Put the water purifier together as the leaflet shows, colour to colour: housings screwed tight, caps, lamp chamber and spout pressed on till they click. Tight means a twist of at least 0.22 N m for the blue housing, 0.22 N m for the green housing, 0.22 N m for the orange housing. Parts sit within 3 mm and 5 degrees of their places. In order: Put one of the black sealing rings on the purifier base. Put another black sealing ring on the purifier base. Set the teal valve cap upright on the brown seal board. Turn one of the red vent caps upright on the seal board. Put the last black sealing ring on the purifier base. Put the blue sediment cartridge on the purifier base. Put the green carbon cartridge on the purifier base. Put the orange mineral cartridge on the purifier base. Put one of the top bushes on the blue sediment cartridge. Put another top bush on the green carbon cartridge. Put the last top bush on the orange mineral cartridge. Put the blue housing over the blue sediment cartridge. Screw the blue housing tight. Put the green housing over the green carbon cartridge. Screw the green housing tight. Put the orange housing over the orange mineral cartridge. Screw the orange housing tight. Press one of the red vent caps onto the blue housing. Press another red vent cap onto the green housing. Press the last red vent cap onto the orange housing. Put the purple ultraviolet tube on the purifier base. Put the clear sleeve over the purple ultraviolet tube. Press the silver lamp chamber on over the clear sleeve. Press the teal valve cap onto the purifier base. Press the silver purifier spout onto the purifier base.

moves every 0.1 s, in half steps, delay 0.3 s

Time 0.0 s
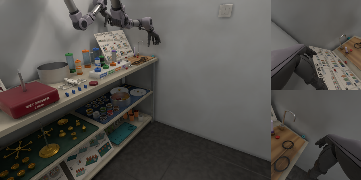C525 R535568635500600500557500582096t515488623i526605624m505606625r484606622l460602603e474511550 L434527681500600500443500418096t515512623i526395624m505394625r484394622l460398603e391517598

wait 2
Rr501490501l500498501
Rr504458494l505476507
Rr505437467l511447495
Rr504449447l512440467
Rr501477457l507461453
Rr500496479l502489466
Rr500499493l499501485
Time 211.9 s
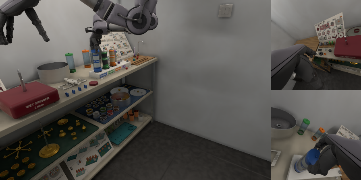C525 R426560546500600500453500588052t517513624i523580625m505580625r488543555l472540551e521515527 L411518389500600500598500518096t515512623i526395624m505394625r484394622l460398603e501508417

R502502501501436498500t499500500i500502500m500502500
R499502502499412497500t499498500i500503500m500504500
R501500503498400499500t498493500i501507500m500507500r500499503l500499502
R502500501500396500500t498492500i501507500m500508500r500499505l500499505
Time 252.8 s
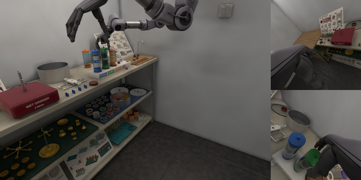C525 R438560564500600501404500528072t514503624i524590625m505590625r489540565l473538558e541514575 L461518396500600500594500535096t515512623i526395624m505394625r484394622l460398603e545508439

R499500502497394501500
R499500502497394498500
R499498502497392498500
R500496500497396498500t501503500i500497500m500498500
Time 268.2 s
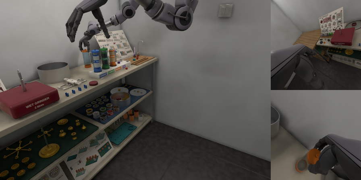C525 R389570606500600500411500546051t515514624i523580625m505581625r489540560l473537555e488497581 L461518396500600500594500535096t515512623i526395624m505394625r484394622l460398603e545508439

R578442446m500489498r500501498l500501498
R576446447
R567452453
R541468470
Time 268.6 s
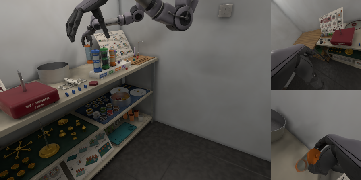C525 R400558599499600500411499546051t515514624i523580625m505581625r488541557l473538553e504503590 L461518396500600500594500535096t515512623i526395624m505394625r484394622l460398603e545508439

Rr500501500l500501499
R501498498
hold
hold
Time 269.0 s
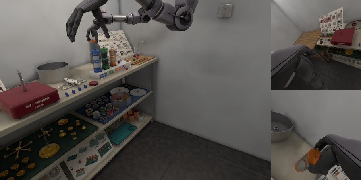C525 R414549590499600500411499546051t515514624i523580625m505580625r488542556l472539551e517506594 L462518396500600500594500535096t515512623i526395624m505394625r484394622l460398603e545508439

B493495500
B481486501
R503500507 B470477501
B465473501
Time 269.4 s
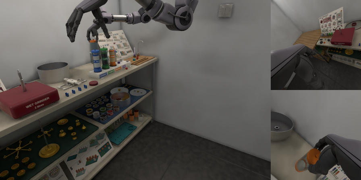C525 R414549590500600500411500546051t515514624i523580625m505580625r488543556l472540550e517506594 L461518396500600500594500535096t515512623i526395624m505394625r484394622l460398603e545508439

B469476500
B480485500
hold
hold
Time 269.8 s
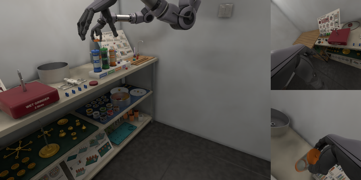C525 R421549601500600500411500546051t515514624i523580625m505580625r488543556l472540550e523505605 L469518407500600500594500535096t515512623i526395624m505394625r484394622l460398603e552508450

hold
hold
hold
hold
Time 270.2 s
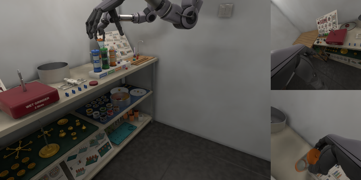C525 R424549606500600500411500545051t515514624i523580625m505580625r488543556l472540550e527505611 L472518412500600500594500535096t515512623i526395624m505394625r484394622l460398603e556508455

R509482489500492500500
R522464478500482500500
R533446469500474500500
R541438463500468500500
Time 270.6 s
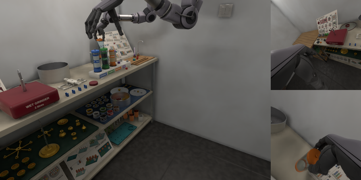C525 R424549606500600500411500546051t515514624i523580625m505580625r488543556l472540550e527505610 L472518412500600500594500535096t515512623i526395624m505394625r484394622l460398603e555508455

R546428456500462500500
R551424452498460499500
R552426450498460499500
R554432447499460497500
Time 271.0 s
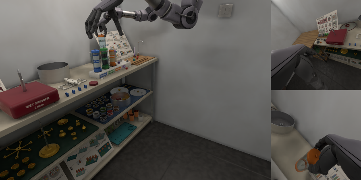C525 R430539600499600500405499530051t515514624i523580625m505580625r488543556l472540550e532503617 L472518412500600500594500535096t515512623i526395624m505394625r484394622l460398603e556508455

R555454445499462497500
R551478448498466499500
R540504462498476499500
R525518476498484499500
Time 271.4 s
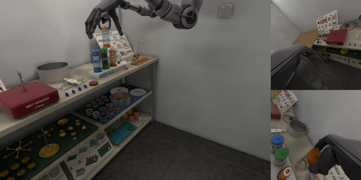C525 R441524590499600501400499502051t515514624i523580625m505580625r488543556l472540550e535497628 L472518412500600500594500535096t515512623i526395624m505394625r484394622l460398603e556508455

R510516488
hold
R500500500
R500498500500498500500
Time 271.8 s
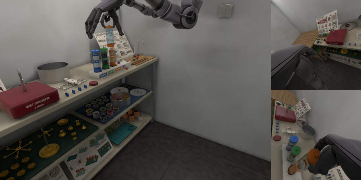C525 R450523581500600500401500483051t515514624i523580625m505580625r488543556l472540550e541498628 L472518412500600500594500535096t515512623i526395624m505394625r484394622l460398603e556508455

hold
hold
hold
hold
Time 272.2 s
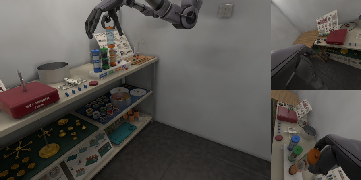C525 R450524581500600500402500482051t515514624i523580625m505580625r488543556l472540550e541498627 L472518412500600500594500535096t515512623i526395624m505394625r484394622l460398603e555508455

hold
R499500497
hold
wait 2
R501504503
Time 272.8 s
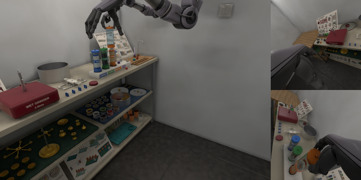C525 R450524581500600500402500481051t515514624i523580625m505580625r488543556l472540550e541498627 L472518412500600500594500535096t515512623i526395624m505394625r484394622l460398603e556508455

R502514504
R502532504
R502550501
R500568500
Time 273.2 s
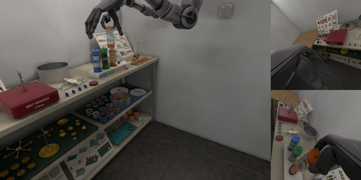C525 R450524581500600500402500481051t515514624i523580625m505580625r488543556l472540550e541499627 L472518412500600500594500535096t515512623i526395624m505394625r484394622l460398603e556508455

R500582500
R500584500
R501578498
R500562500
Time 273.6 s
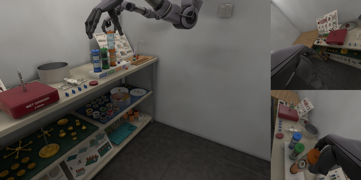C525 R450534581500600500402500481051t515514624i523580625m505580625r488543556l472540550e546502622 L472518412500600500594500535096t515512623i526395624m505394625r484394622l460398603e556508455

R500550500
R500532500
R500518500
hold
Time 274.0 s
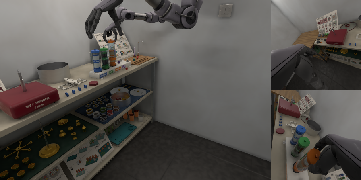C525 R450550581500600500402500481051t515514624i523580625m505580625r488543556l472540550e551507613 L472518412500600500594500535096t515512623i526395624m505394625r484394622l460398603e555508455

R500502500
hold
hold
hold
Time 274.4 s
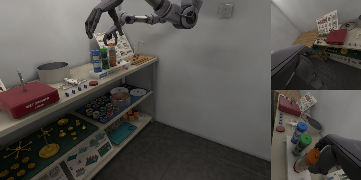C525 R450555581500600500402500481050t515514624i523580625m505580625r488543556l472540550e552508611 L472518412500600500594500535096t515512623i526395624m505394625r484394622l460398603e556508455

hold
R498500499
R498502499
R498506499
R500508500
R500510500
R500512500
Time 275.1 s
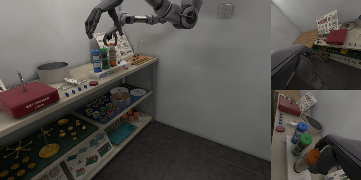C525 R450556581500600500402500482050t515514624i523580625m505580625r488543556l472540550e552508610 L472518412500600500594500535096t515512623i526395624m505394625r484394622l460398603e556508455

R500512500
hold
R500498500
hold
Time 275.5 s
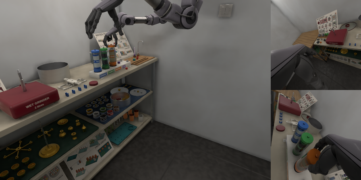C525 R450558581500600500402500481051t515514624i523580625m505580625r488543556l472540550e552509609 L472518412500600500594500535096t515512623i526395624m505394625r484394622l460398603e556508455

hold
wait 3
R499500502500516500500
R499500502500536500500t503521497i499489499m500491499
R500500500500564500500t502519497i499490499m500492499
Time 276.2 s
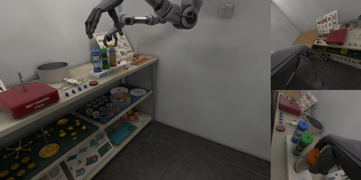C525 R450558581500600500402500481050t515514624i523579625m505580625r488543556l472540550e552509609 L472518412500600500594500535096t515512623i526395624m505394625r484394622l460398603e556508455

R500500500500588500500t502518497
R500502500500600500500m500493499
R500502500501602498500t501517498i499490499
R500502500501604498500t501516498
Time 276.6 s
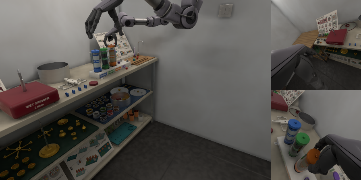C525 R450558581500600499401500515051t516514624i523580625m505580626r488543556l472540550e553512601 L472518412500600500594500535096t515512623i526395624m505394625r484394622l460398603e556508455

R500502500503602499500
R503502499501602498500
R503502499501602498500
R503502499499604497500t501515498i500491499
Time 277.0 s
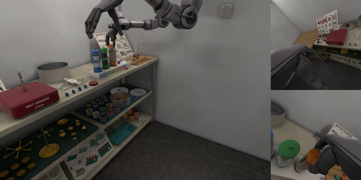C525 R450558581499600499438500578051t515514624i523580625m505581626r488543556l472540550e548515580 L472518412500600500594500535096t515512623i526395624m505394625r484394622l460398603e556508455

R503502499499598497500t500512499i500493499m500495499
R503500499499562497500t500504500i500497500m500498500
Rt500499500i500501500m500501500
R503502499
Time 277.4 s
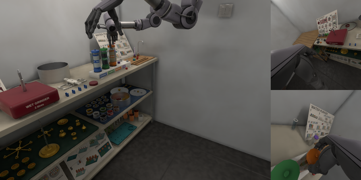C525 R450558581498600500507501600051t516514624i523580625m505581626r488543556l472540550e531514570 L472518412500600500594500535096t515512623i526395624m505394625r484394622l460398603e556508455

R502504501499492497500t500499500m500501500
R501504503501456498500t499499500i500501500m500501500
R502502501500418500500t499497500i500503500m500503500
R504502501500396500500t499493500i501506500m500506500r500499503l500499503
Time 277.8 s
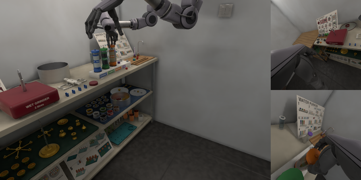C525 R450558581499600500525500597054t516512625i524582625m505582626r488543556l472540550e524512569 L472518412500600500594500535096t515512623i526395624m505394625r484394622l460398603e556508455

R502500501499392502500t500491500i501508500m500508500r500499505l500499504
R499500502499392502500t500494500i500505500m500505500r500499505l500499504
R499498502499392502500r500499505l500499505
R499498502499392502500r500499505l500499504
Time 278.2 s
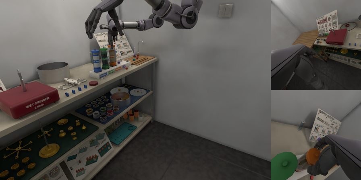C525 R450559581501600500468500595064t515508625i524586626m505587626r488542557l472539552e536515572 L472518412500600500594500535096t515512623i526395624m505394625r484394622l460398603e556508455

R500498500499392502500r500499504l500499504
R498498499499392502500
R498498499498392503500
R499496502498390503500
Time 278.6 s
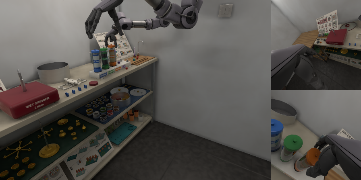C525 R450559581501600500411501546072t515503625i524590626m505590626r489541564l473538558e550515586 L472518412500600500594500535096t515512623i526395624m505394625r484394622l460398603e556508455

R500496500497390501500r500500501
R500496500497390501500
R498496499497392501500
R499498502497394501500
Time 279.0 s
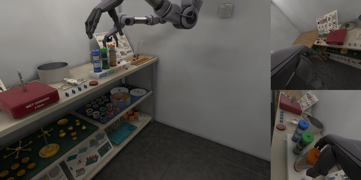C525 R450559581500600501405501470072t515503625i524590626m505590626r489540565l473538559e552509609 L472518412500600500594500535096t515512623i526395624m505394625r484394622l460398603e555508455

R497498501497390498500
R498496499497390498500
R497494498496394499500i500499500m500498500
R499496497497418501500t500504500i500496500m500495500
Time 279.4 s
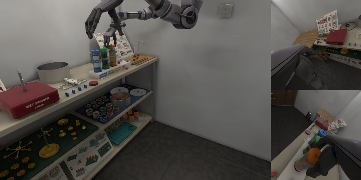C525 R450559581500600502451501413072t515503625i524590626m505590626r489540566l473538559e539499626 L472518412500600500594500535096t515512623i526395624m505394625r484394622l460398603e555508455

R499496497498448499500t500507500i499492500m500492500
R500498500499474497500t500510500i499490500m500490500
R498500499500490500500t500510500i499489500m500489500
R500500500500498500500t500510500i499494500m500494500
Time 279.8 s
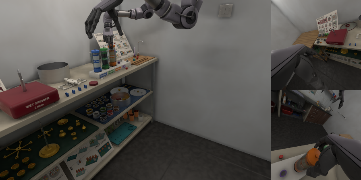C525 R450558581499600500515500401067t515505625i524587626m505587626r489540566l473538559e523499620 L472518412500600500594500535096t515512623i526395624m505394625r484394622l460398603e555508455

Rt500501500i500499500m500498499
R499500502500502500500t500507499i500498499m500497498r500500498l500500499
R499500502500516500500t501513499i500495499m500494498r500500497l500500497
R499500502500534500500t501514498i500493499m500493498
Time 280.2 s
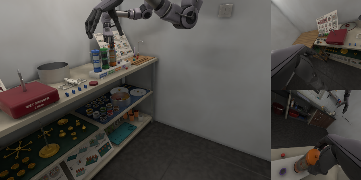C525 R450558581500600500522500403053t515511625i523579626m505579626r489540566l473538559e520499618 L472518412500600500594500535096t515512623i526395624m505394625r484394622l460398603e556508455

R499500502502566501500t501515498i499492499m500491498r500500497
R500502500502592501500i499491499r500500497l500500498
R502502501500604500500l500500498
R501502503499606502500r500500497l500500498
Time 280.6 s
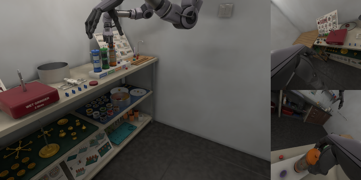C525 R450558581500600500505500400052t515513624i523580625m505580625r489540563l473538557e522499620 L472518412500600500594500535096t515512623i526395624m505394625r484394622l460398603e556508455

R502502501499608502500l500501498
R502502501502608501500
R500502500502606501500r500501497l500501498
R502502501502608501500
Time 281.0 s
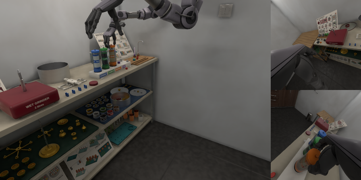C525 R450559581501600500436500423052t515513624i523580625m505580625r489541560l473538554e538499626 L472518412500600500594500535096t515512623i526395624m505394625r484394622l460398603e556508455

R502502501502608501500
R502502501503608499500r500501499l500501499
R502502501503608499500
R502502501503608499500
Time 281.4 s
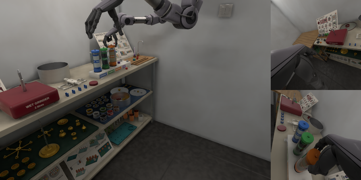C525 R450559581500600499401500489052t515512624i523579625m505580625r488541557l473539552e551508610 L472518412500600500594500535096t515512623i526395624m505394625r484394622l460398603e556508455

R503502499503610499500
R503502499502610497500
R503502499502608497500
R503502499501610498500
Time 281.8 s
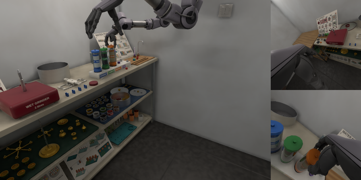C525 R450559581499600499421500562052t515512624i523579625m505579625r488542556l472540551e551515587 L472518412500600500594500535096t515512623i526395624m505394625r484394622l460398603e556508455

R503502499501608498500
R501502498502602497500t500511499i500494500m500494499
R501500498502568497500t500504500i500498500m500498500
R501500498499528497500t501500500i500501500m500501500
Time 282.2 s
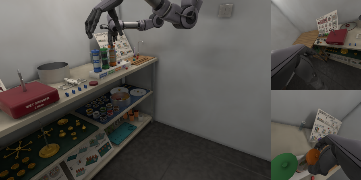C525 R450559581498600499487501599052t515512624i523579625m505579625r488542556l472540551e537515572 L472518412500600500594500535096t515512623i526395624m505394625r484394622l460398603e556508455

R503502499499494497500t501499500
R501502498499468497500i500501500m500501500
R501502498500436500500t500499500i500501500m500501500
R501502498500412500500t500497500i500503500m500503500
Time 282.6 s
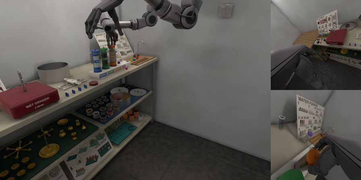C525 R450559581499600500526500597054t515511624i524580625m505581625r488542556l472540551e524512569 L472518412500600500594500535096t515512623i526395624m505394625r484394622l460398603e556508455

R503500499500400500500t500494500i501507500m500507500r500499503l500499502
R500500500499396502500t500493500i501508500m500508500r500499505l500499504
R499500502499396502500r500499505l501498505
R501500503499394502500r500499506l500499505
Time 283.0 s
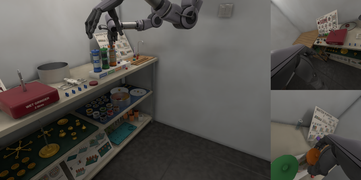C525 R450559581501600500477500597059t515509624i524583625m505583625r488542556l472540551e534514571 L472518412500600500594500535096t515512623i526395624m505394625r484394622l460398603e556508455

R502498501499398502500r500499505l500499504
R500498500499396502500
R500498500499394502500
R499498502497396501500t500501500r500500501
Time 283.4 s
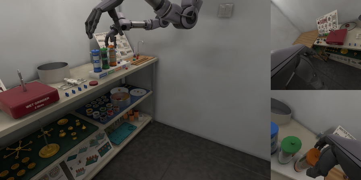C525 R450559581501600500417501556072t515503624i524590625m505590625r489541563l473538557e549515583 L472518412500600500594500535096t515512623i526395624m505394625r484394622l460398603e556508455

R500498500497398501500
R498498499497398501500
R500500500498394499500
R499498502498396499500
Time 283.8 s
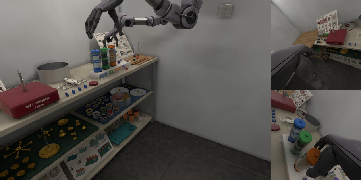C525 R450559581501600501401501485072t515503624i524590625m505590625r489540566l473538559e553511605 L472518412500600500594500535096t515512623i526395624m505394625r484394622l460398603e556508455

R499498502497394498500
R499498502497396498500
R498496499497398498500
R499496497497398498500t500503500i500498500m500498500
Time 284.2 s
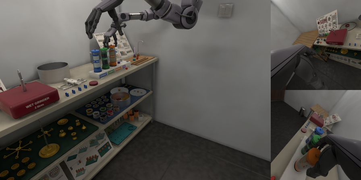C525 R450559581500600502439501421071t515503624i524590625m505590625r489540566l473538559e542501624 L472518412500600500594500535096t515512623i526395624m505394625r484394622l460398603e555508455

R499496497497422498500t500506500i499494500m500495500
R498498499498448499500t500509500i499491500m500491500
R500500500501474498500t500510500i499489500m500490500
Rt500511500i499489500m500489500
